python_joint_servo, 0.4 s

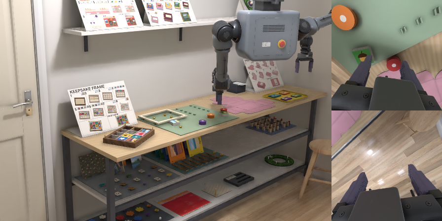R joints -36 106 16 102 -66 9 111, 389 -533 304, 0 0 -100, 0 -100 0, 94. L joints 14 -7 -22 77 10 -90 88, 494 55 90, 3 -4 -100, 97 -24 4, 66. Torso joints 669. Base. Camera -2295 1259 908, 92 -27 -28, -28 -96 1
right.servo_j([-0.628, 1.857, 0.271, 1.777, -1.157, 0.150, 1.936])
right.gripper.move(0.094)
left.servo_j([0.245, -0.130, -0.377, 1.341, 0.182, -1.572, 1.539])
left.gripper.move(0.066)
torso.move(0.669)
base.move(0.000, 0.000, 0.000)

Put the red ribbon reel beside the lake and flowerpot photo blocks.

right.servo_j([-0.628, 1.856, 0.270, 1.776, -1.157, 0.150, 1.935])
left.servo_j([0.368, -0.203, -0.388, 1.070, 0.028, -1.433, 1.650])
